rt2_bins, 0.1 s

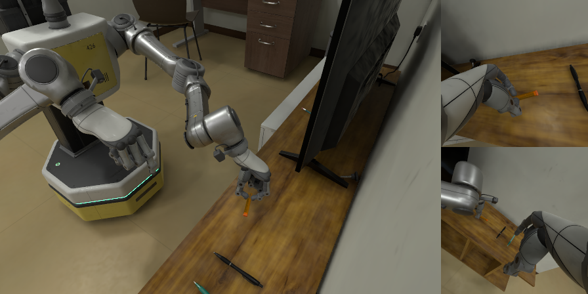R 664 -241 266, 12 3 -99, 99 11 12, 52, tips 11 4 134, 17 96 136, 7 47 81, -11 44 71. L 850 -45 69, -1 -27 -96, -89 -44 13, 0, tips 18 -41 122, 19 -63 123, 7 -49 68, -11 -47 61. Camera 1042 -461 674, -42 61 -67, 82 57 0

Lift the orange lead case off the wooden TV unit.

0 136 127 126 129 119 137 162 128 131 128 128 125 128 128 128 128 128 128 128 124 119 135 116 133 130 254 128 128 128 128 128 128 128 128 128 128 128 128
